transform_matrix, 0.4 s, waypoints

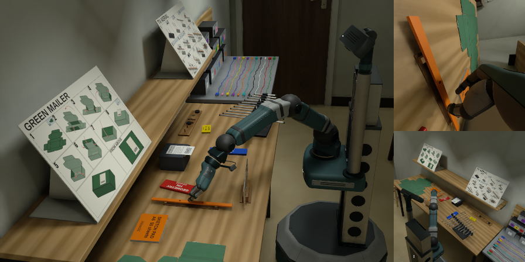R 564 586 48, 62 0 -78, 0 100 0, 14, tips 15 26 124, 16 67 126, 7 44 74. Base. Camera 156 1911 1025, 24 -86 -45, -97 -24 -7
matrix: -0.782 -0.004 0.623 0.564 -0.004 1.000 0.002 0.586 -0.623 -0.001 -0.782 0.048; gripper: 0.014; thumb: 0.015 0.026 0.124; index: 0.016 0.067 0.126; middle: 0.007 0.044 0.074
base: 0.000 0.000 0.000

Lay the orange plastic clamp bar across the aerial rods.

matrix: -0.778 -0.008 0.629 0.564 -0.006 1.000 0.005 0.587 -0.629 0.000 -0.778 0.022; gripper: 0.015; thumb: 0.016 0.026 0.124; index: 0.015 0.067 0.126
